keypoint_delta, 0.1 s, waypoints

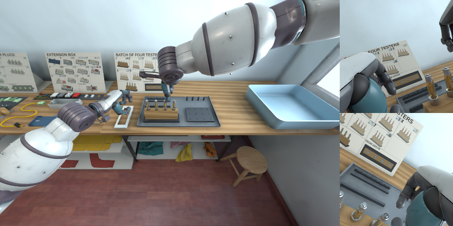R -10 371 490, 0 100 1, 8 -1 100, 9, tips 24 37 133, 26 79 135, 9 54 92. L -217 411 472, 39 80 45, -7 51 -85, 10, tips 24 -36 133, 26 -80 135, 9 -54 93. Base. Head 0 45. Camera 545, 0 71 71, 100 0 0

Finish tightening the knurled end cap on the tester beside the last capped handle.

R487501501508500496489500504t500500500i500500500m500500500 L500500500500498504499503497t500500500i500500500m500500500 B500500500 E498500
